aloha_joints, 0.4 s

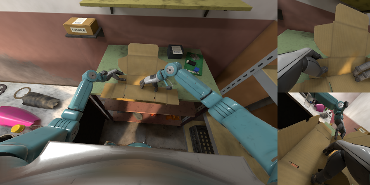R joints 54 20 -54 78 69 -65 -41, 513 -38 816, 2 1 -100, 19 98 1, 82, tips 15 -3 124, 21 95 126, 5 92 125. L joints 27 16 -9 83 58 -59 21, 563 136 837, -6 -79 -61, -99 -2 12, 0, tips 15 -48 122, 21 -62 124, 4 -59 123. Torso joints 298. Base. Head 4 57. Camera 139 5 1340, 54 4 -84, 7 -100 0
[0.480, 0.285, -0.158, 1.447, 1.018, -1.037, 0.375, 0.00, 0.015, -0.048, 0.122, 0.021, -0.062, 0.124, 0.004, -0.059, 0.123, 0.934, 0.345, -0.951, 1.363, 1.208, -1.127, -0.709, 0.85, 0.015, -0.003, 0.124, 0.021, 0.095, 0.126, 0.005, 0.092, 0.125, 0.298, 0.000, 0.000, 0.000, 0.070, 0.998]

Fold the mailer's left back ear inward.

[0.477, 0.284, -0.159, 1.451, 1.017, -1.038, 0.377, 0.00, 0.015, -0.063, 0.115, 0.020, -0.049, 0.119, 0.005, -0.053, 0.121, 0.934, 0.344, -0.949, 1.365, 1.205, -1.129, -0.708, 0.85, 0.015, 0.001, 0.125, 0.021, 0.095, 0.125, 0.004, 0.099, 0.126, 0.297, 0.000, 0.000, 0.000, 0.070, 0.998]
